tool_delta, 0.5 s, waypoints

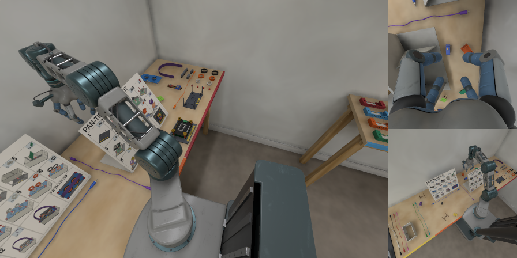R -503 528 528, 1 100 -1, -30 1 95, 70, tips 0 -45 158, 44 0 157, 0 44 158, -45 0 158. Base. Head -74 50. Camera 749, 0 77 64, 100 0 0

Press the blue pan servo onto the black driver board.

R491493644499501500501i500500500m500501500r500500500 B500500500
